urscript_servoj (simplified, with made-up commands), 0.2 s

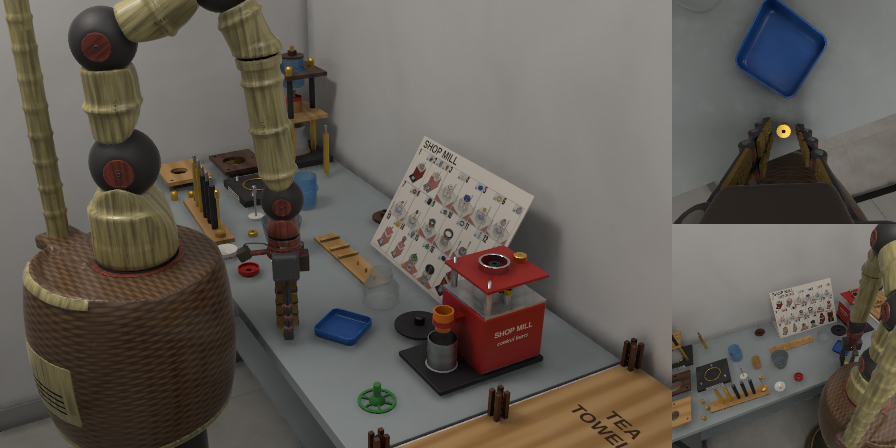R joints 44 -2 56 120 0 6 -3, 238 -197 28, 0 0 -100, -65 -76 0, 38. Torso joints 260. Camera -686 -1222 907, 65 62 -43, 69 -73 -2
servoj([0.7632, -0.0361, 0.9809, 2.0869, 0.0078, 0.1104, -0.0584])
rq_move(181)
set_torso([0.260])

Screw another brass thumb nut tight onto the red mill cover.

servoj([0.7667, -0.0318, 0.9908, 2.0804, 0.0453, 0.1000, -0.0995])
rq_move(220)
